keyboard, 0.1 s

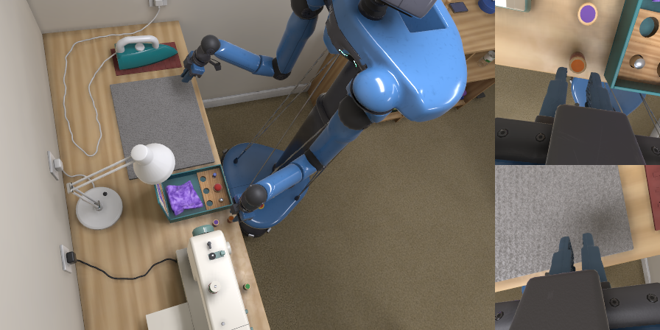R -17 1356 967, -40 91 -8, -21 -1 98, 14. L 216 1400 382, -16 99 -6, -29 1 96, 26. Base. Camera 2375, 17 91 39, 98 -19 0

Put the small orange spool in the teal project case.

L> a1 f3 z14
